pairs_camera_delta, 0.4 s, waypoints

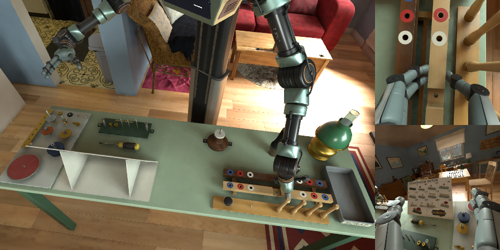R -544 -241 949, 22 80 -56, -97 24 -4, 126, tips 0 -75 146, 12 74 147, -12 74 147. L 423 290 933, 33 64 70, -11 76 -64, 26, tips 0 21 144, 12 -22 146, -12 -22 146. Base. Camera 916, 5 -64 -76

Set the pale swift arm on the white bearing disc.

R: position x=+0 y=+0 z=+0 rotation rx=-0.1 ry=+0.0 rz=+0.0 | L: position x=-47 y=-130 z=-54 rotation rx=+0.1 ry=-0.3 rz=+0.5 grip=-15 thumb thumb_x=+0 thumb_y=-24 thumb_z=-11 index index_x=+0 index_y=+20 index_z=-7 middle middle_x=+0 middle_y=+21 middle_z=-7 | base forward=+0 left=+0 turn_left=+0.0
